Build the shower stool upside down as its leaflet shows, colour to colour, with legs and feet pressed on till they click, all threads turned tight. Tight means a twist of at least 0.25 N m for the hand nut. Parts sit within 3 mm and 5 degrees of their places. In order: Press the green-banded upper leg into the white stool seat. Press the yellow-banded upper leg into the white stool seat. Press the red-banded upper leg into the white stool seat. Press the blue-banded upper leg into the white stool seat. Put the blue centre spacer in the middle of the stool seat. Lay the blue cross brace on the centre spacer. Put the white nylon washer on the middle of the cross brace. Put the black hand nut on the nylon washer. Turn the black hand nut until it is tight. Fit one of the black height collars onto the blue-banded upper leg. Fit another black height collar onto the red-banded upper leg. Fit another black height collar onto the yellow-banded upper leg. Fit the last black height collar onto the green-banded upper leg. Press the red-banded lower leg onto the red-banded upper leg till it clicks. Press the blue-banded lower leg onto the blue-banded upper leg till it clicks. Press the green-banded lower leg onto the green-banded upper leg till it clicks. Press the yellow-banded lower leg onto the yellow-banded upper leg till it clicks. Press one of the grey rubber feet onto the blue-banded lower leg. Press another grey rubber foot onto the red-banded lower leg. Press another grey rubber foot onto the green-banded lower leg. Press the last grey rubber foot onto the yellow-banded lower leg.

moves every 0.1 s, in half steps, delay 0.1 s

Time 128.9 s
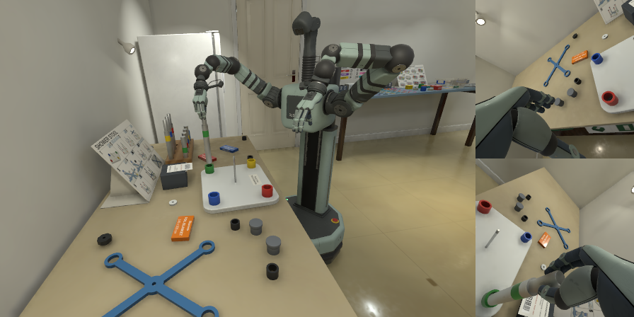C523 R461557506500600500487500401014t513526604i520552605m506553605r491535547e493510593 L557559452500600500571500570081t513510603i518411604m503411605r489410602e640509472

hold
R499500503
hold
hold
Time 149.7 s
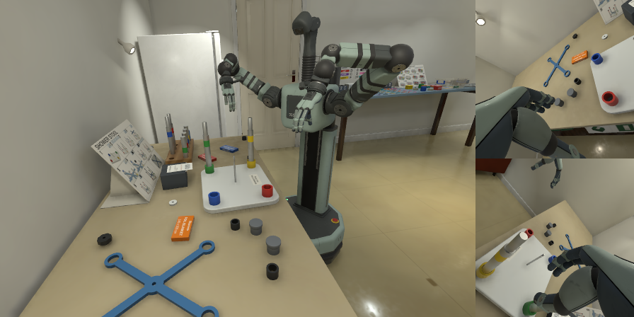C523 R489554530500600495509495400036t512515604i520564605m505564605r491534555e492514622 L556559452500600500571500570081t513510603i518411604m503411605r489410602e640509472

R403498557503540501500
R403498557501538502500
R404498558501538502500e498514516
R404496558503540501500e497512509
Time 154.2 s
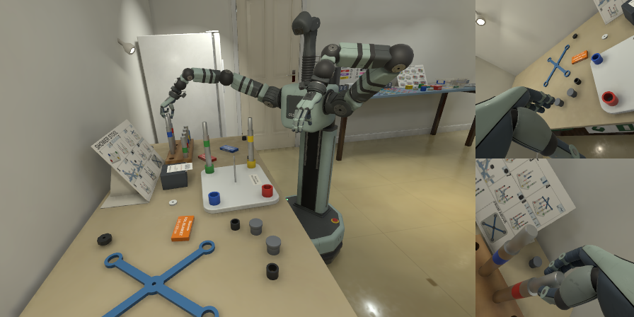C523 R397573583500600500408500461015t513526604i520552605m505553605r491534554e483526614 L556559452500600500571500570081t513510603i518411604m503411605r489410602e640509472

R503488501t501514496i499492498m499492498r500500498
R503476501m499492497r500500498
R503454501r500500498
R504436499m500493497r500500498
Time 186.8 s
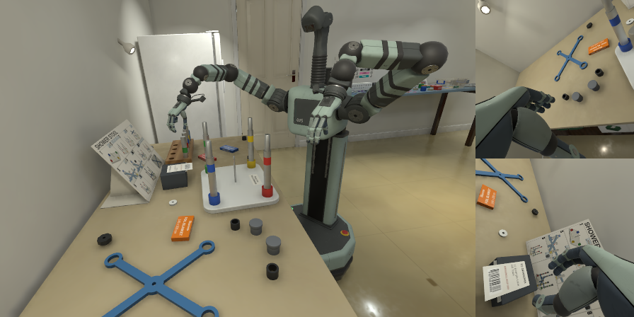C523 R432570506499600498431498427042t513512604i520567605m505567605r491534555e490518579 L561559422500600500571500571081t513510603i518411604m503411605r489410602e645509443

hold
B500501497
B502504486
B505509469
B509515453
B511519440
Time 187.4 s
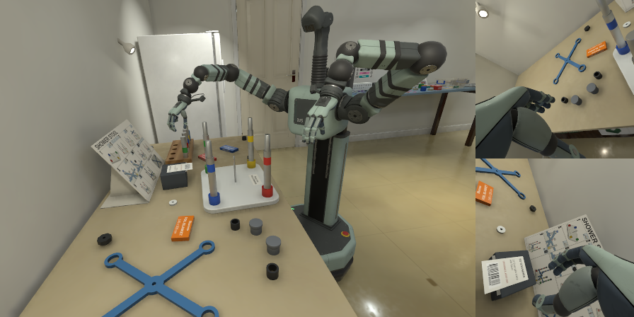C523 R431570512499600498428498430042t513512604i520567605m505567605r491534555e492518581 L556559423499600500574500568081t513510603i518411604m503411605r489410602e641509439

B512520434
B512520433
B510518440
B508515450
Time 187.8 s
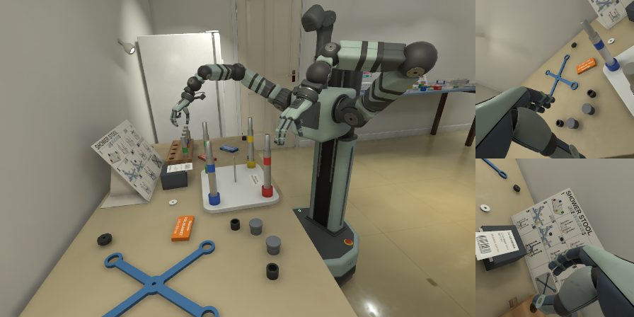C523 R429570533499600499417498444042t513512604i520567605m505567605r491534555e502518592 L536559424500600501585500553081t513510603i518411604m503411605r489410602e623509425

B505509467
B503504485
hold
hold
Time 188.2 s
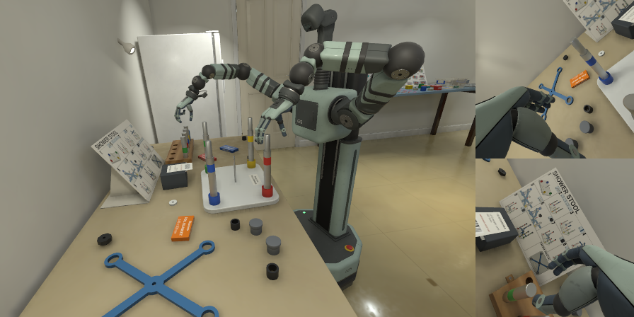C523 R430570547499600499412498453042t513512604i520567605m505567605r491534555e509518597 L525559427500600501590500544081t513510603i518411604m503411605r489410602e611509419

hold
hold
hold
R497504524500506500500
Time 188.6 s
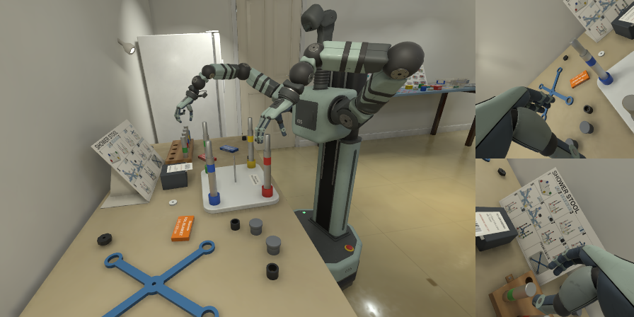C523 R430570547499600499412498453042t513512604i520567605m505567605r491534555e509518597 L525559427500600500590500544081t513510603i518411604m503411605r489410602e611509419

R491508552500512500500
R482512579500518500500
R478516594500520500500
R477518599500522500500
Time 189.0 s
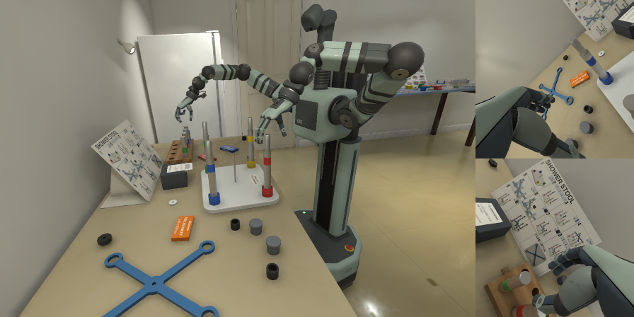C523 R427571556499600499408498460042t513512604i520567605m505567605r491534555e509520601 L525559427500600500590500544081t513510603i518411604m503411605r489410602e611509419

R476518602502524499500
R476518602502524499500
R478518601502524499500
R477518604501524502500
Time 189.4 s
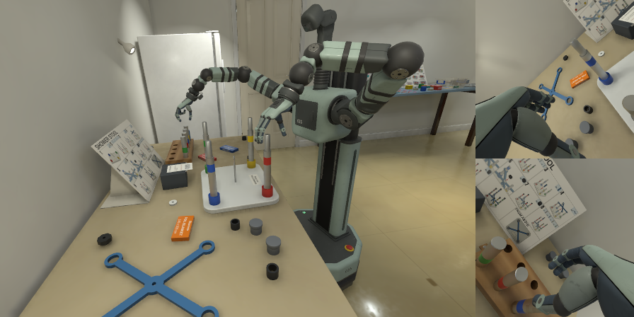C523 R422576577500600499403499475042t513512604i520567605m505567605r491534555e510523606 L525559427500600500590500544081t513510603i518411604m503411605r489410602e611509419

R478518601501524502500
R478520601502524499500
R478522598502522499500
R476528595501522502500
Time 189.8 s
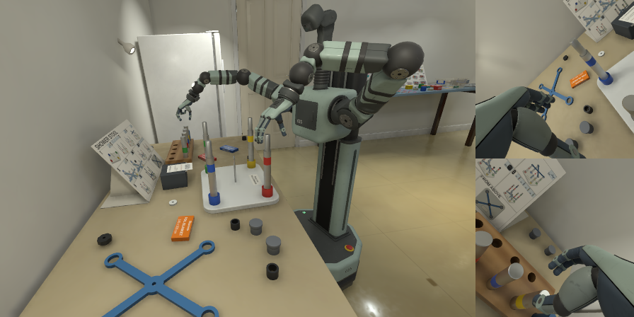C523 R417580598500600499400500493042t513512604i520567605m505567605r491534555e509527607 L525559427500600500590500544081t513510603i518411604m503411605r489410602e611509419

R478538594501522502500
R482548581500520500500
R486556566502516499500
R493554540
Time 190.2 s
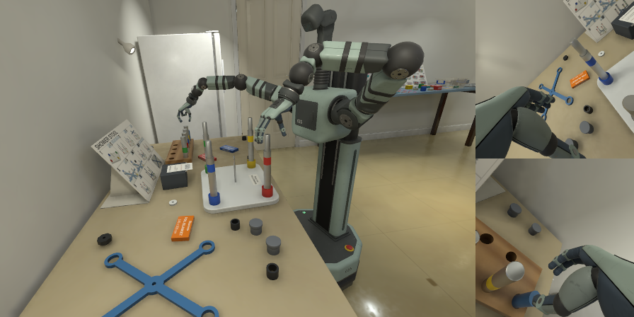C523 R412588617500600499400500508042t513512604i520567605m505567605r491534555e504534605 L525559427500600500590500544081t513510603i518411604m503411605r489410602e611509419

R498544518501504502500
R502522503
R504508499
hold
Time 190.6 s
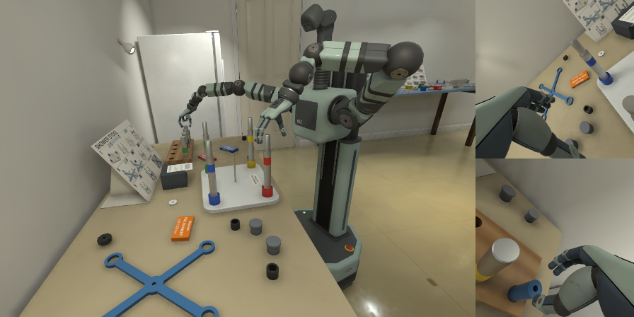C523 R410598623500600500401500512042t513512604i520567605m505567605r491534555e502541605 L525559427500600500590500544081t513510603i518411604m503411605r489410602e611509419

hold
hold
hold
R507514500
R510532501
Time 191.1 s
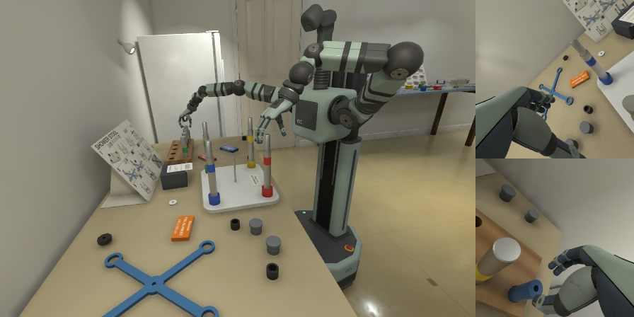C523 R410598623500600500401500512042t513512604i520567605m505567605r491534555e502541605 L525559427500600500590500544081t513510603i518411604m503411605r489410602e611509419

R508544502
R504544499
R504540499
R503532498t500502500i500498500m500498500
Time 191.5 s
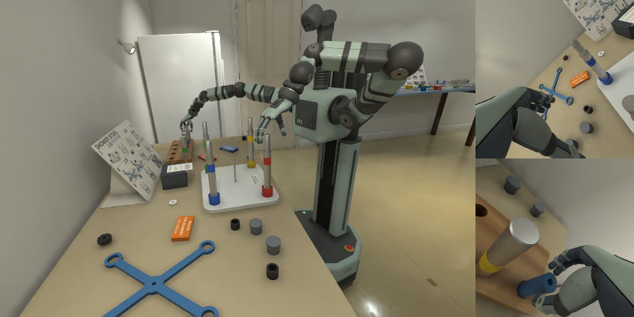C523 R411607623500600500401500512042t513512604i520567605m505567605r491534555e503544607 L525559427500600500590500544081t513510603i518411604m503411605r489410602e611509419

R503518498t500506500i500495500m500495500
Rt500509500i500492500m500491500
Rt500511500i500490500m500490500
Rt500502500i500497500m500499500
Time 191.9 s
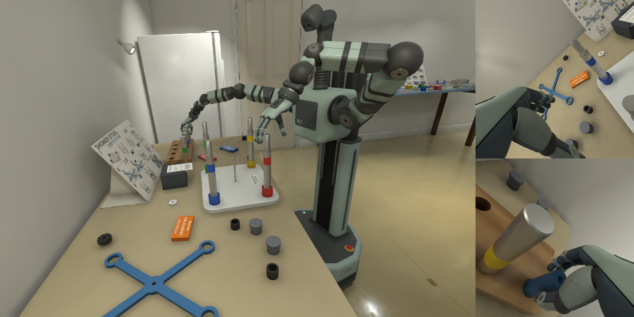C523 R411611623500600500401500512029t513519604i520561605m505560605r491534555e503546607 L525559427500600500590500544081t513510603i518411604m503411605r489410602e611509419

Rt500504499i500498499m500498499r500500499
Rt501508498i500496499m500496498r500500497
Rt501511497i499494499m500493498
hold
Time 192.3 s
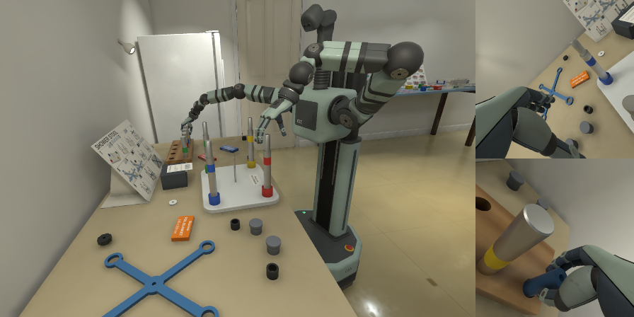C523 R411611623500600500401500512020t513524604i520556605m505557605r491534553e503546607 L525559427500600500590500544081t513510603i518411604m503411605r489410602e611509419

Rr500500498
R503496501i500496499r500500498
R503488501r500500498
R503476498r500500498
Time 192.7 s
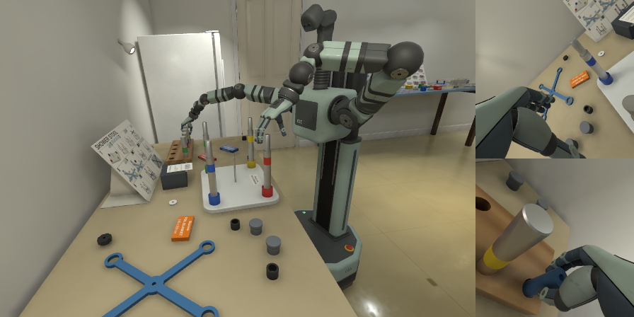C523 R411611624500600500401500512019t513524604i520556605m505557605r491534551e503546607 L525559427500600500590500544081t513510603i518411604m503411605r489410602e611509419

R503454498
R503434498r500501498
R505424497e498476487
R508422490500498500500
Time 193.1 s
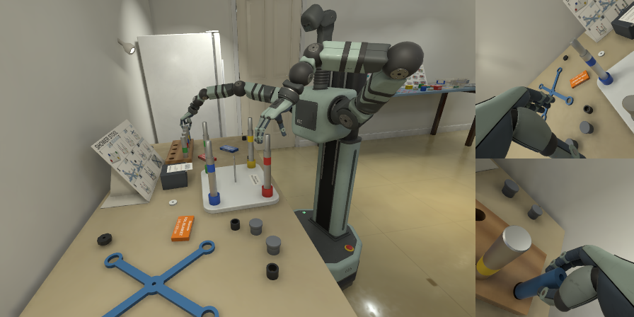C523 R411601623500600500401500512019t513524604i520555605m506557605r491535549e503542607 L525559427500600500590500544081t513510603i518411604m503411605r489410602e611509419

R513410477500494500500r500501499
R520398465500490500500
R527390458500488500500
R531392453500486500500
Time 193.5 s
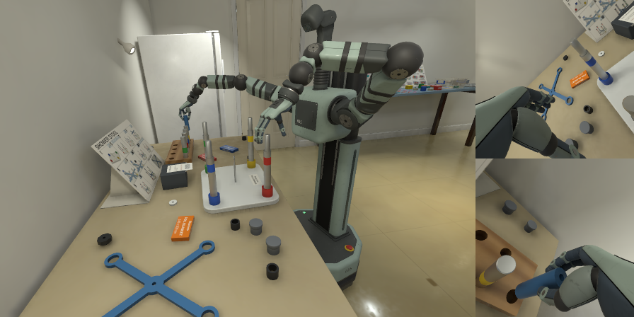C523 R414582618500600500400500507019t513524604i520555605m506557605r491536548e505533606 L525559427500600500590500544081t513510603i518411604m503411605r489410602e611509419

R537412437502480499500
R548438420502476499500
R555462409499472498500
R559476401499470498500
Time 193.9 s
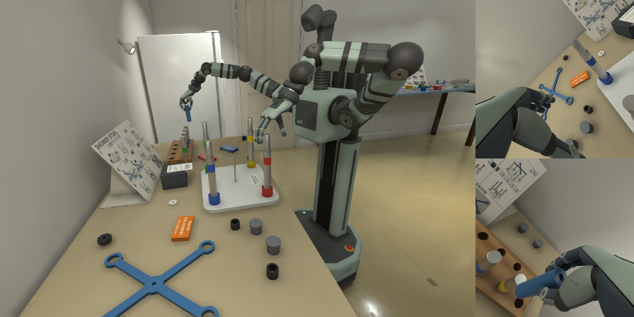C523 R422566604500600501400500492019t513524604i520555605m506557605r491536547e512522608 L525559427500600500590500544081t513510603i518411604m503411605r489410602e611509419

R558486399499468498500e525496527
R560486395500468500500
R560488398499468498500
R560486395499468498500
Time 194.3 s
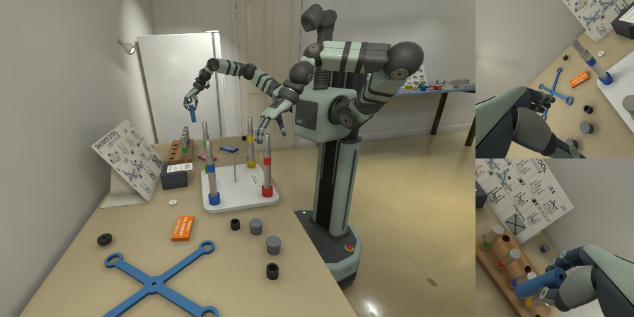C523 R433563583500600501405500470019t513524604i520555605m506557605r491536547e518520614 L525559427500600500590500544081t513510603i518411604m503411605r489410602e611509419

R560486395497468499500
R560486395497468499500
R560486398500468500500
R560486398500466500500
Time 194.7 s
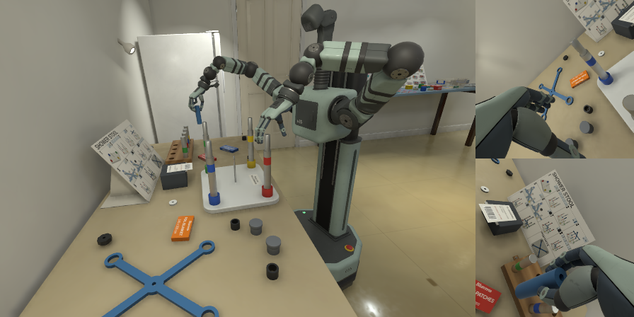C523 R445561562500600500414500449019t513524604i520555605m506557605r491536547e520517614 L525559427500600500590500544081t513510603i518411604m503411605r489410602e611509419

R560488398499468498500e491488475
R560488398499468498500
R560488395499468498500
R559486397497468499500t499508498
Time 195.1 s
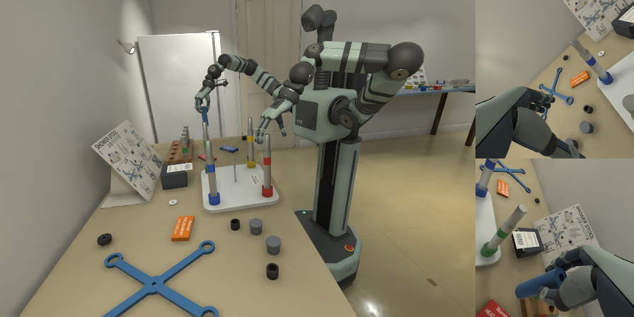C523 R458558541500600501428501430019t513524604i520555605m506557605r491536547e519514609 L525559427500600500590500544081t513510603i518411604m503411605r489410602e611509419

R560488398497468499500
R559492401500468500500
R560498398500468500500
R560504398497468499500
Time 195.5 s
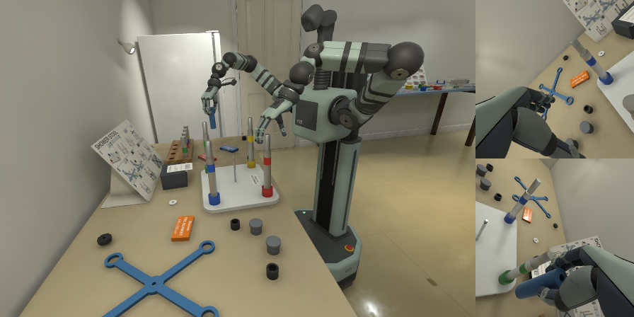C523 R470556519500600501446501416019t512524604i520555605m506557605r491536547e518509600 L525559427500600500590500544081t513510603i518411604m503411605r489410602e611509419

R560510398497468499500e478496441
R559516401500468500500e476498434
R558520399500468500500
R559524401497468499500
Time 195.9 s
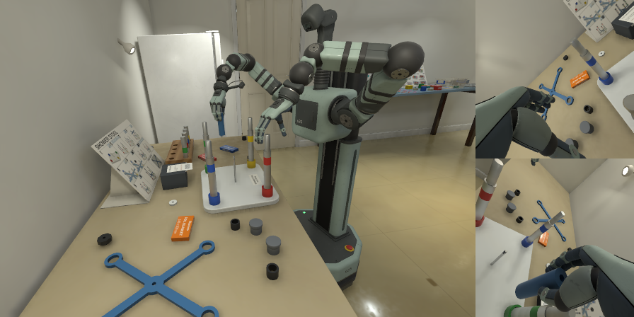C523 R481559498500600501467501406019t512524604i520555605m506557605r491536547e514507587 L525559427500600500590500544081t513510603i518411604m503411605r489410602e611509419

R555530409497472499500
R550538419497474499500
R532544447500482500500t501508498
R516544477
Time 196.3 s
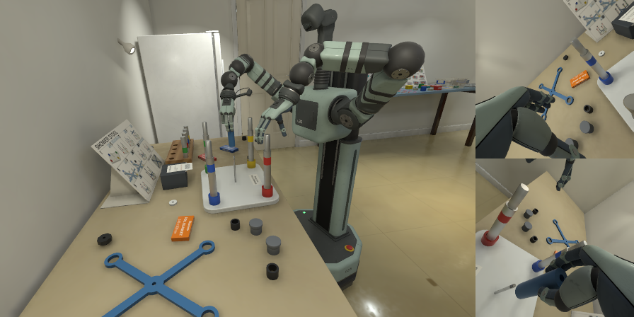C523 R492566480500600500486500401019t512524604i520555605m506557605r491536547e511508572 L525559426500600501590500544081t513510603i518411604m503411605r489410602e611509419

R505528497
R502512503497500499500
hold
hold
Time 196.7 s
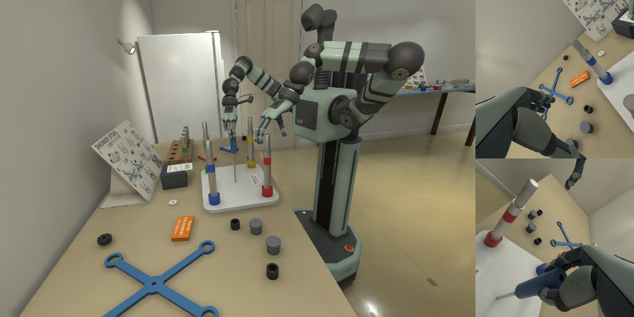C523 R493571478500600500488500401019t513524604i520555605m506557605r491536547e509510569 L525559427500600500590500544081t513510603i518411604m503411605r489410602e611509419

hold
hold
R499498503
R499498506
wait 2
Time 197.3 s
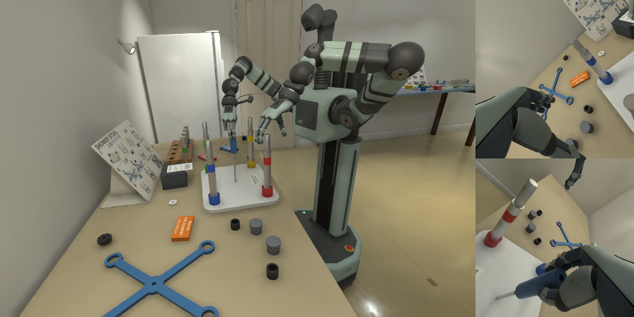C523 R493571478500600500488500401019t513524604i520555605m506557605r491536547e509510570 L525559427500600501590500544081t513510603i518411604m503411605r489410602e611509419

hold
R501500502
R500504500
R502508499
R502508499
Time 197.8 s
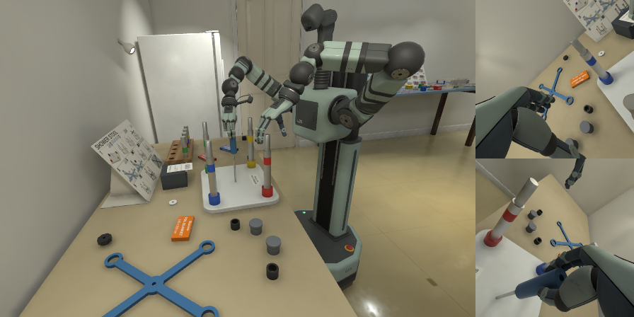C523 R492572478500600500488500401019t513524604i520555605m506557605r491536547e509510570 L525559427500600501590500544081t513510603i518411604m503411605r489410602e611509419

R501510502
R501510502
R501510502
R501508502
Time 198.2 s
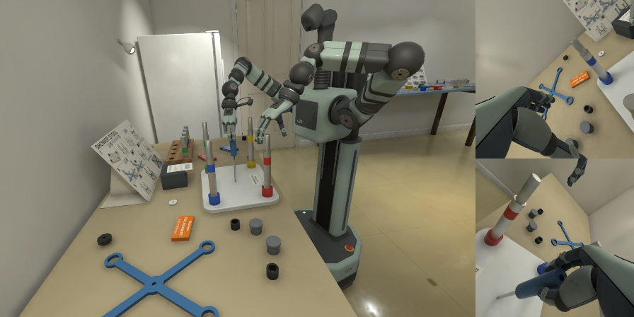C523 R492574478500600500488500401019t513524604i520555605m506557605r491536547e508511569 L525559427500600501590500544081t513510603i518411604m503411605r489410602e611509419

R501508502
R501508502
R501508502
R501506502
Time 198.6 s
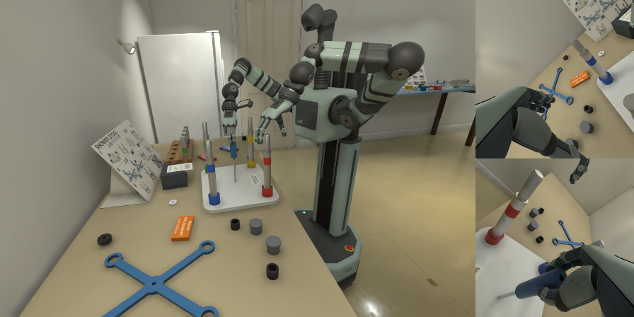C523 R492576478500600500488500401019t513524604i520555605m506557605r491536547e508512569 L525559427500600501590500544081t513510603i518411604m503411605r489410602e611509419

hold
Rt502509498i499495499m499494498
hold
R502502503
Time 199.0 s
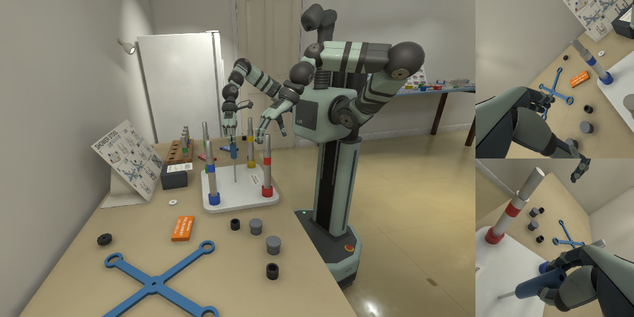C523 R492577478500600500488500401019t513524604i520555605m505556605r491536547e507512569 L525559427500600501590500544081t513510603i518411604m503411605r489410602e611509419

R504520507497500502500
R506542508493500504500e480528513
R503554508
R502558506t499509498
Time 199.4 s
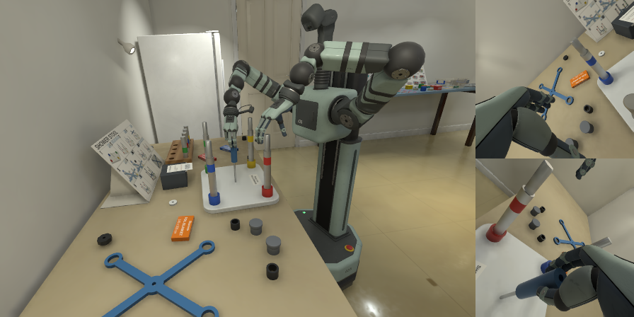C523 R493583478498600497488497401019t514524604i520555605m505556605r491536547e505515570 L525559427500600501590500544081t513510603i518411604m503411605r489410602e611509419

R502560503
R504560502
R502560503
R502558503
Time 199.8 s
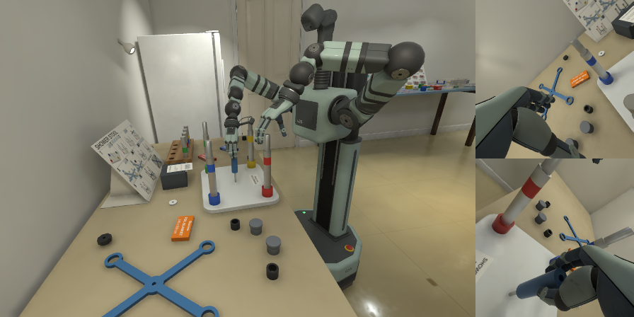C523 R493596478498600497488497401019t513524604i520555605m505556605r491536547e502521569 L525559426500600501590500544081t513510603i518411604m503411605r489410602e611509419

R502554503
R502546503
R502528503
hold
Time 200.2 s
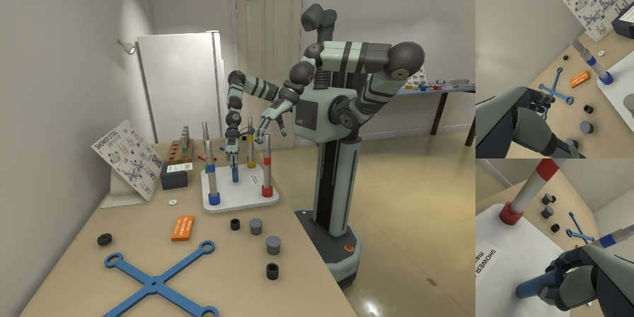C523 R493606478498600497488497401019t513524604i520555605m505556605r491536547e499526567 L525559426500600501590500544081t513510603i518411604m503411605r489410602e611509419

hold
Rt500506499i500497499m501496499
Rt500502500i500499500m500498500
Rt500499500i500501500m499500500
Rm499500500
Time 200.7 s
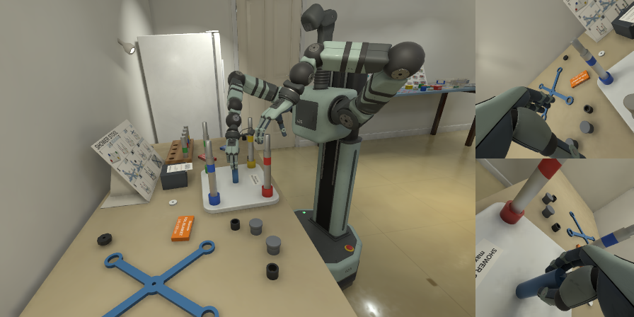C523 R493607478498600497488497401020t512524604i520555605m505557605r491536547e499527566 L525559427500600501590500544081t513510603i518411604m503411605r489410602e611509419

Rt500499500i500501500m500501500
Rt500499500i500501500
R501490502t500497500i500503500m500503499
R501478502t500493500i500507500m500507499r500499502
R501460502t500491500i500508500m501510499r500499504
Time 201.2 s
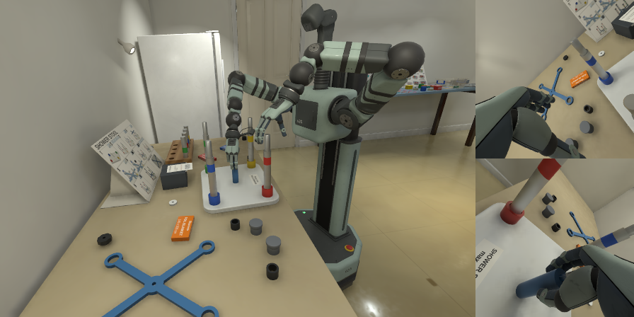C523 R493606479498600497488497401025t512521604i520558605m504560605r491536547e499527567 L525559427500600501590500544081t513510603i518411604m503411605r489410602e611509419

R501448502i500507500m501506500r500498505e509482513
R501440502t501495500r500499505
R499442503t501498500i500501500m500499501r500499504
R498440501t500496500i500503500m500502500
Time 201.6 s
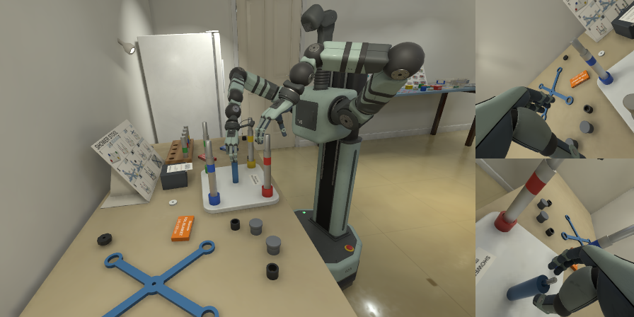C523 R493595479498600497488497401041t512513604i520566605m505567605r491534553e501523569 L525559427500600501590500544081t513510603i518411604m503411605r489410602e611509419

R500438500t500493500i500507500m500506500
R501426502t500490500i500510500m500509500
R501420502t500491500i500509500m500508500
R501430502
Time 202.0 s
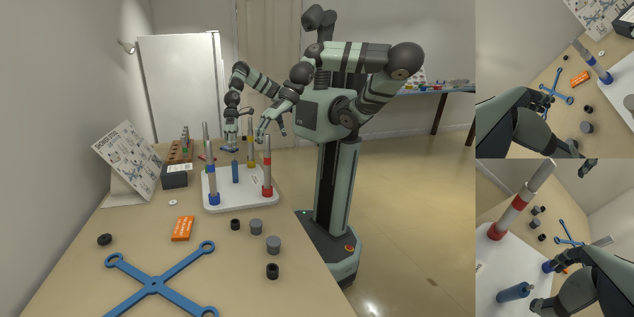C523 R493581479498600497488497401056t513505604i520574605m505574605r491533555e505516571 L525559427500600501590500544081t513510603i518411604m503411605r489410602e611509419

R501446502
R501472502m500501500
hold
hold
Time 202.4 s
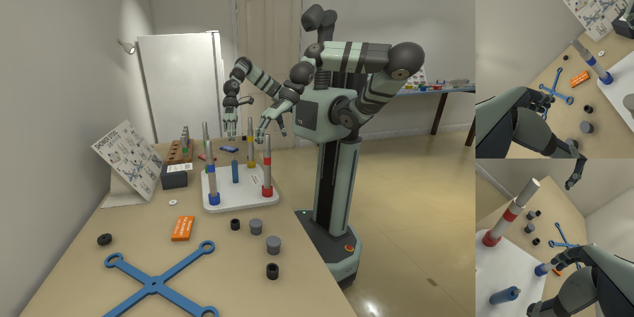C523 R493572479498600497488497401064t512501604i520578605m505577605r491533555e508511572 L525559427500600501590500544081t513510603i518411604m503411605r489410602e611509419

hold
hold
B502503501
B506509503
B511517506
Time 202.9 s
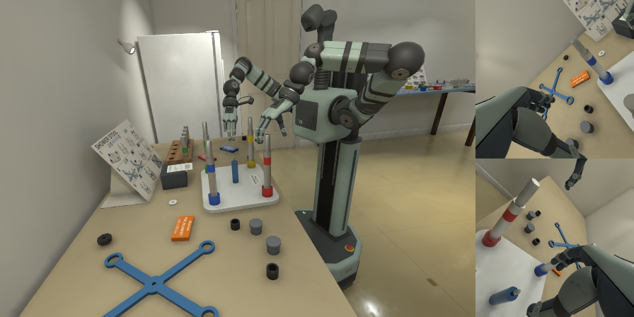C523 R493572478498600497488497401064t512501604i520578605m505577605r491533555e508511571 L525559426500600500590500544081t513510603i518411604m503411605r489410602e611509419

R499502496500500500500 B515524509
B519531512
B522537514
B526543516
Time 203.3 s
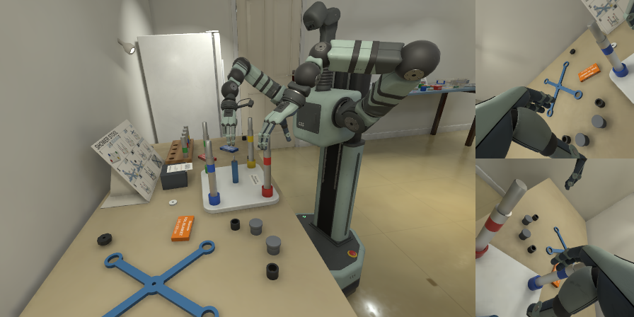C523 R493573462499600496491496400064t512501604i520578605m505577605r491533555e506511558 L527559411500600500588500547081t513510603i518411604m503411605r489410602e613509408

R504498499 B529547518
B532552520
B534556521
B536559522
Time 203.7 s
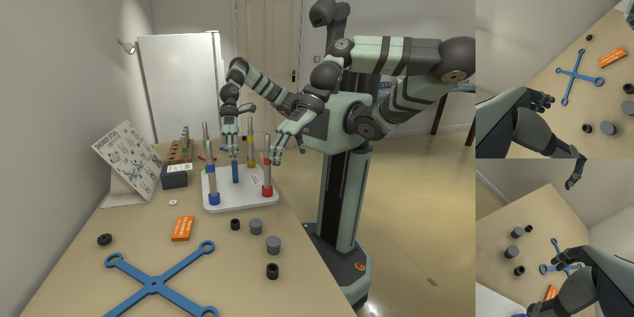C523 R495572433499600496496496400064t512501604i520578605m505577605r491533555e503511531 L532559384500600500586500552081t513510603i518411604m503411605r489410602e617509386

B537562523
B538564524
B539565524
B539564524
